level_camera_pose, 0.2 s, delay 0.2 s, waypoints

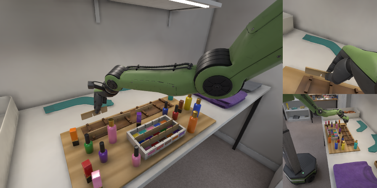R -186 327 482, -27 96 -8, -46 -5 89, 0, tips 15 39 124, 17 52 126, 7 44 66, -10 41 58. Base. Camera 418, 2 45 89, 100 -3 0
R454582370473596492454495589000t500500500i500500500m500500500r500500500 B500500500

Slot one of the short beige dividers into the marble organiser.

R454572370473596491454495588000t501511496i501488495m500500498r500501499
